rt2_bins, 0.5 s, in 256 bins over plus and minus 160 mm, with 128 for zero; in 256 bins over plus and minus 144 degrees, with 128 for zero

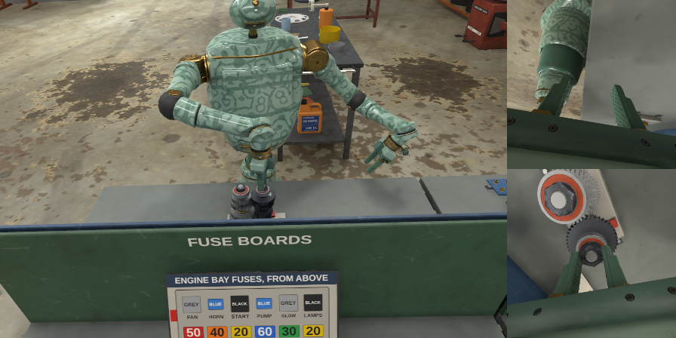R 464 -66 231, 1 0 -100, -91 42 0, 29. L 274 430 82, -15 -56 -81, 96 -27 1, 57. Base. Camera 1413 -235 1018, -79 12 -60, 18 98 -5

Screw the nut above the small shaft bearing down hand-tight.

0 128 127 127 128 128 77 255 128 128 128 128 128 128 123 128 128 128
